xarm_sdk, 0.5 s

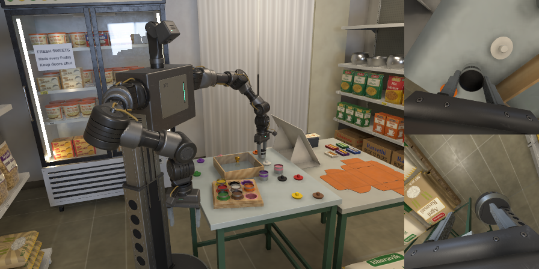R 401 -380 177, 0 0 -100, -93 -37 0, 80. L 335 638 53, 0 0 -100, -26 -97 0, 51. Camera 913 -1105 786, -48 82 -31, 87 49 -5
right.set_servo_cartesian([400.9, -379.9, 176.6, -180.0, 0.1, -68.4])
right.set_gripper_position(620)
left.set_servo_cartesian([334.6, 638.4, 52.5, -179.8, -0.1, -15.2])
left.set_gripper_position(393)

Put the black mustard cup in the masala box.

right.set_servo_cartesian([400.6, -380.6, 176.4, -179.9, 0.1, -68.4])
left.set_servo_cartesian([333.5, 537.1, 107.1, -179.8, -0.1, -15.2])
left.set_gripper_position(318)
